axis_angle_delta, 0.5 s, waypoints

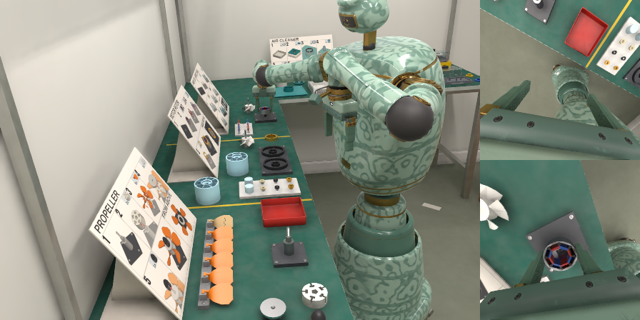R 192 -761 52, 0 0 -100, -88 47 0, 57. L 291 191 260, 0 0 -100, 0 -100 0, 110. Base. Camera 821 1161 716, -22 -88 -42, -96 27 -7

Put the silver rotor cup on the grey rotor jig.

right position: -0.1 0.0 -0.9; gripper: 4.7
left position: 0.0 0.0 0.0
base: 0.0 0.0 0.0
